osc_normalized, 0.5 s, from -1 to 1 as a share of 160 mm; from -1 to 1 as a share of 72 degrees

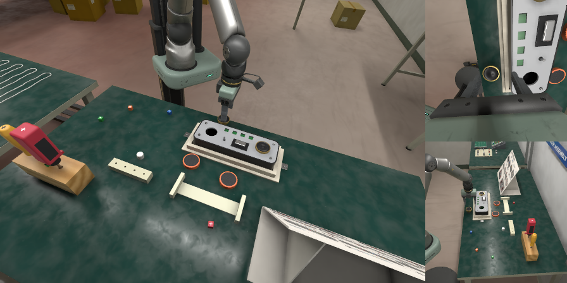R 506 -35 85, 1 0 -100, 62 -79 0, 68. Base. Camera 933 -393 550, -53 38 -76, 52 85 6

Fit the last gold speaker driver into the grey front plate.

[-0.105, 0.025, -0.108, 0.001, 0.001, 0.003, -0.23, 0.000, 0.000, 0.000]
